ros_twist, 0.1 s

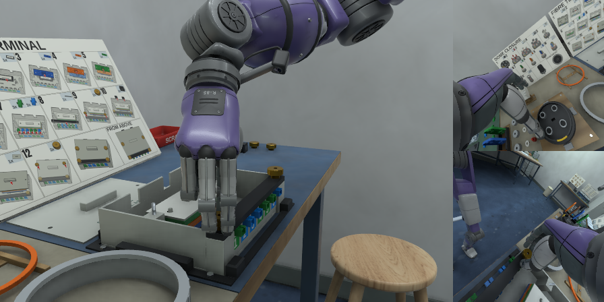R 335 35 68, 1 -1 -100, -35 94 -1, 28, tips 15 26 125, 24 69 126, 6 68 126, -10 40 66. L 412 353 255, 0 0 -100, -100 0 0, 96, tips 15 12 123, 21 -106 124, 4 -106 125, -13 -107 122. Base. Camera 156 400 245, 41 -88 -25, -91 -42 -1

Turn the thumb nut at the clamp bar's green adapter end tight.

right_twist: {linear: {x: -0.007, y: 0.006, z: 0.000}, angular: {x: 0.06, y: 0.00, z: 2.00}}
right_gripper: {position: 0.016}
right_thumb: {thumb_x: 0.000, thumb_y: 0.000, thumb_z: 0.000}
right_index: {index_x: 0.000, index_y: 0.000, index_z: 0.000}
right_middle: {middle_x: 0.000, middle_y: 0.000, middle_z: 0.000}
right_ring: {ring_x: 0.000, ring_y: 0.000, ring_z: 0.000}
left_twist: {linear: {x: 0.000, y: 0.000, z: 0.000}, angular: {x: 0.00, y: 0.00, z: 0.00}}
left_gripper: {position: 0.096}
left_thumb: {thumb_x: 0.000, thumb_y: 0.000, thumb_z: 0.000}
left_index: {index_x: 0.000, index_y: 0.000, index_z: 0.000}
left_middle: {middle_x: 0.000, middle_y: 0.000, middle_z: 0.000}
left_ring: {ring_x: 0.000, ring_y: 0.000, ring_z: 0.000}
cmd_vel: {linear: {x: 0.000, y: 0.000}, angular: {z: 0.00}}
